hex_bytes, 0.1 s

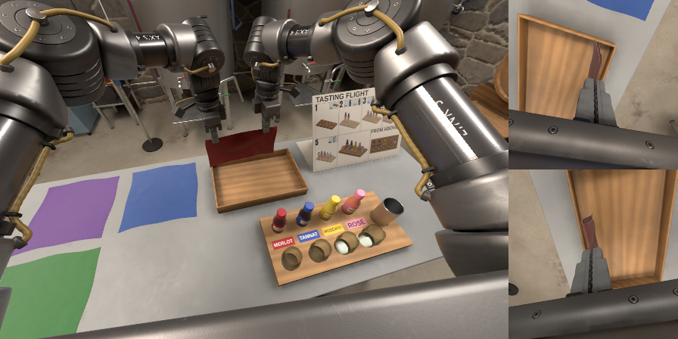R 39 419 532, 0 100 0, 30 0 -95, 2. L -132 418 477, 0 100 1, -31 -1 95, 2. Base. Camera 619, 0 77 63, 100 0 0

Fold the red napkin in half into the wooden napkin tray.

800800800800800800FE6800800800800800800FFF8008007B7
